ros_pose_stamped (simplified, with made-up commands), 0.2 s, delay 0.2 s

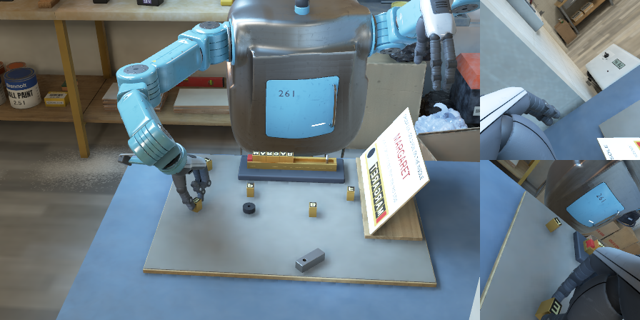R 554 -302 38, 8 11 -99, -79 61 0, 7, tips 15 31 125, 15 63 126, 6 43 74. L 627 149 347, 0 0 -100, -100 0 0, 96, tips 15 12 123, 21 -106 124, 4 -106 125. Camera 1634 -278 816, -84 6 -53, 9 100 -3
right_pose: {position: {x: 0.5543, y: -0.3024, z: 0.0385}, orientation: {x: -0.442, y: 0.895, z: 0.031, w: 0.061}}
right_gripper: {position: 0.0075}
right_thumb: {thumb_x: 0.0151, thumb_y: 0.0305, thumb_z: 0.1247}
right_index: {index_x: 0.0154, index_y: 0.0630, index_z: 0.1259}
right_middle: {middle_x: 0.0060, middle_y: 0.0431, middle_z: 0.0743}
left_pose: {position: {x: 0.6272, y: 0.1491, z: 0.3474}, orientation: {x: 0.707, y: -0.707, z: 0.000, w: 0.000}}
left_gripper: {position: 0.0960}
left_thumb: {thumb_x: 0.0152, thumb_y: 0.0120, thumb_z: 0.1231}
left_index: {index_x: 0.0212, index_y: -0.1057, index_z: 0.1242}
left_middle: {middle_x: 0.0041, middle_y: -0.1062, middle_z: 0.1253}

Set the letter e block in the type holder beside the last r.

right_pose: {position: {x: 0.5538, y: -0.3010, z: 0.0498}, orientation: {x: -0.434, y: 0.898, z: 0.031, w: 0.061}}
right_gripper: {position: 0.0000}
right_thumb: {thumb_x: 0.0161, thumb_y: 0.0441, thumb_z: 0.1202}
right_index: {index_x: 0.0173, index_y: 0.0493, index_z: 0.1207}
right_middle: {middle_x: 0.0060, middle_y: 0.0431, middle_z: 0.0714}
left_pose: {position: {x: 0.6271, y: 0.1493, z: 0.3474}, orientation: {x: 0.707, y: -0.707, z: 0.000, w: 0.000}}
